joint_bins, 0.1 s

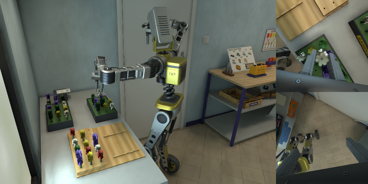R joints 10 129 17 104 -45 103 -158, 297 -358 475, 0 0 -100, 0 -100 0, 110. L joints 96 64 -92 114 85 -105 145, 391 326 239, -2 26 -96, 100 10 0, 28. Torso joints 459. Base. Camera -467 1410 839, 41 -81 -41, -89 -45 0

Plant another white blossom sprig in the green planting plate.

128 129 129 127 129 129 127 255 132 112 126 125 134 128 141 0 126 128 128 128
